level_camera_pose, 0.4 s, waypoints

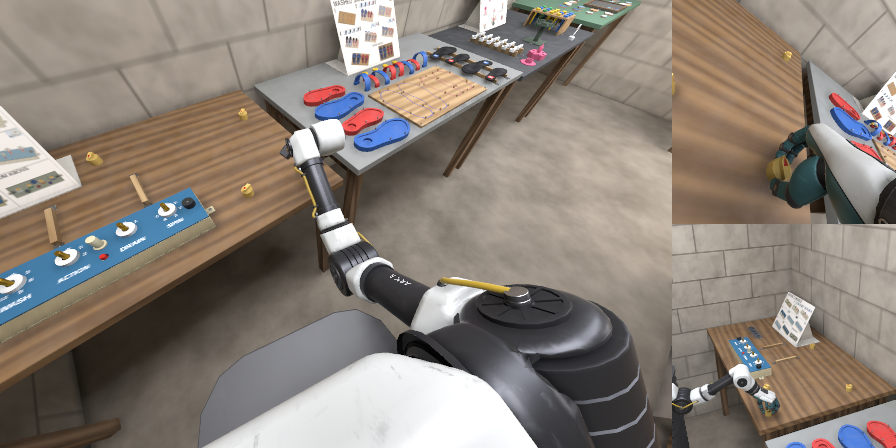R -65 526 556, 0 100 1, -42 0 91, 26, tips 15 26 124, 24 67 125, 6 67 125, -10 40 61, -21 40 55. Base. Head -25 52. Camera 554, 3 83 55, 100 -3 0
R484631389500600501458500591026t500500500i500500500m500500500r500500500l500500500 B500500500 E500500

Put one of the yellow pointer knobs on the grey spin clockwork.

R484613389500600501459500591011t503524492i498487496m499489496r500501497l500501497 E501500
